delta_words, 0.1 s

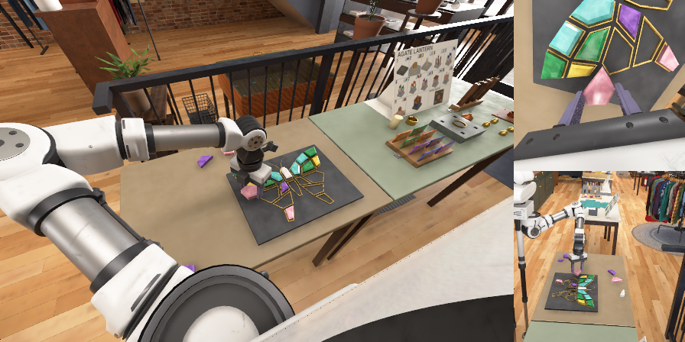R -18 509 354, 0 100 -1, 82 0 -57, 55. Base. Camera 573, 0 76 65, 100 0 0

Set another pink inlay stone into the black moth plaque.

R right 49 down 1 away 8 ccw 14 close 12 B500500500
